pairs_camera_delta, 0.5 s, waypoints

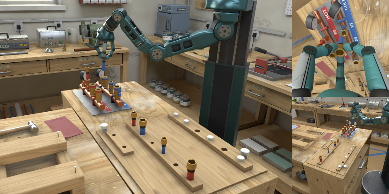R -225 -216 1517, -14 91 39, 89 28 -35, 17, tips 0 -17 151, 14 8 151, -15 9 151. Base. Camera 594, 3 -93 -37

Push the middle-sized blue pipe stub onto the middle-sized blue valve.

position x=+3 y=+1 z=+9 rotation rx=+0.4 ry=+1.0 rz=-0.3 grip=+12 thumb thumb_x=+0 thumb_y=+31 thumb_z=-21 index index_x=-38 index_y=-22 index_z=-35 middle middle_x=+37 middle_y=-24 middle_z=-34 | base forward=+0 left=+0 turn_left=+0.0
